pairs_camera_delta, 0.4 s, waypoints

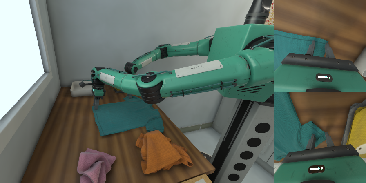R -59 31 975, -8 90 42, -43 -41 80, 35. L -257 89 807, -22 91 35, -43 -41 80, 35. Base. Camera 1227, 8 -91 -41

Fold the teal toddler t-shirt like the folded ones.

R: position x=+0 y=+3 z=+1 rotation rx=+0.0 ry=+0.0 rz=-0.1 grip=-6 | L: position x=-1 y=+4 z=+2 rotation rx=-0.1 ry=+0.0 rz=-0.1 grip=-6 | base forward=+0 left=+0 turn_left=+0.0
